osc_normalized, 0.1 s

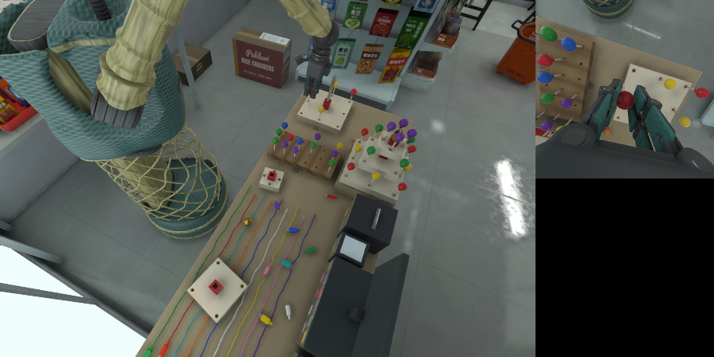R 721 -40 1009, -3 2 -100, 53 85 0, 24. Base. Camera 456 -845 1704, 6 51 -86, 100 -9 2

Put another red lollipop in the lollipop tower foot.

[-0.023, 0.060, -0.075, 0.008, 0.001, 0.001, 0.64, 0.000, 0.000, 0.000]
